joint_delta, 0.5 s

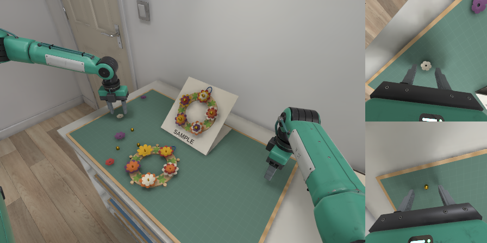R joints 84 32 -93 64 -92 82 -60, 744 -262 49, 0 0 -100, -100 -4 0, 64. L joints 92 65 -106 107 86 -76 -91, 538 377 49, 0 0 -100, 72 -69 0, 49. Torso joints 611. Base. Camera 266 -315 574, 53 54 -65, 72 -70 1

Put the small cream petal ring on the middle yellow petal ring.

L482494496493489517502493 B500500500
